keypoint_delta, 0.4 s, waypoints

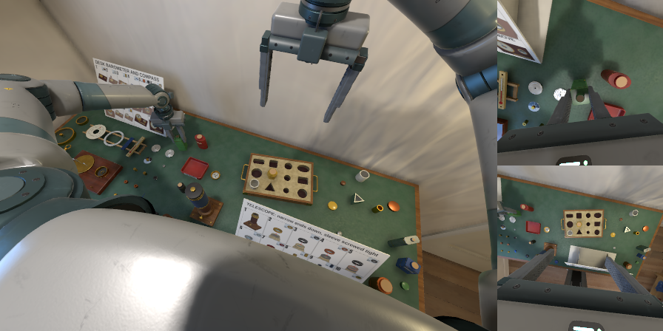R 100 285 306, 0 100 0, 94 0 -34, 128. L -338 728 558, 0 100 0, 100 0 5, 39. Base. Camera 811, 0 87 49, 100 0 0

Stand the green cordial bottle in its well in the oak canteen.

R500500499 L535413492488500499508500500 B500500500
